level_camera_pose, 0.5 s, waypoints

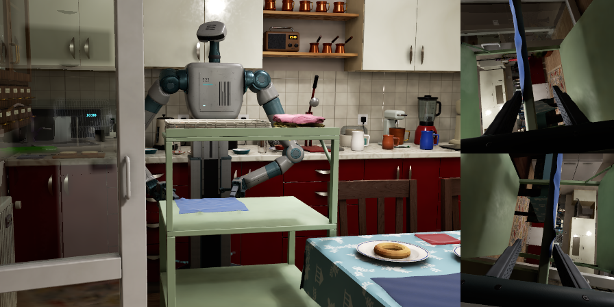R -251 529 2374, 54 17 -83, 3 -98 -18, 66. L 12 529 2427, -15 16 -97, -3 99 17, 66. Base. Camera 1301, 0 12 99, 100 -1 0
R437632844554517417503402482066 L503632857485516403497599517066 B500500500

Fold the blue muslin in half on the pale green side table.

R437627844554507416501400492066 L503627857485507401499600508066
